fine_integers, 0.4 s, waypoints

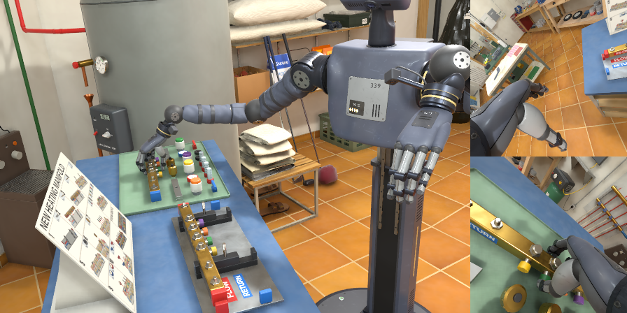R 383 -721 29, -1 0 -100, 85 -52 0, 47, tips 15 16 124, 23 79 125, 6 79 125, -10 40 63, -21 40 56. L 500 300 307, 0 0 -100, -100 0 0, 96, tips 15 12 123, 21 -106 124, 4 -106 125, -13 -107 122, -28 -104 102. Base. Camera 1231 609 682, -64 -67 -38, -70 71 -8
38343,-72101,2938,-27387,-15362,84,4733,1501,1644,12447,2348,7876,12547,634,7877,12500,-984,4007,6259,-2094,3959,5628,49999,29967,30709,-22219,22204,1,9600,1510,1202,12308,2107,-10566,12423,400,-10619,12530,-1251,-10690,12154,-2812,-10438,10221,0,0,0

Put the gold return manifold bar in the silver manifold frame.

38930,-70167,8797,-27405,-15376,66,3233,2009,6506,10438,2162,5076,11852,554,5173,11592,-978,4052,5828,-2094,3981,5387,50008,29969,30704,-22219,22202,0,9600,1510,1201,12308,2107,-10566,12423,400,-10619,12530,-1252,-10690,12154,-2812,-10438,10221,-11,0,-3
